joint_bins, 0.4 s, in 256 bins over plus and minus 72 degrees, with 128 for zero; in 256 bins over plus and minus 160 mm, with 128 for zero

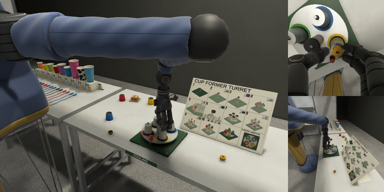R joints 97 71 -117 118 -71 -8 -101, 575 -483 126, 0 0 -100, -56 -83 0, 32, tips 0 -28 177, 15 26 178, -15 27 178. Torso joints 838. Base. Camera -248 -944 710, 75 53 -40, 57 -82 -2

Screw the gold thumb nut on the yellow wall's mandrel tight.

126 128 128 128 129 127 55 53 128 128 128 128 128 128 128 128 128 133 128 128 128
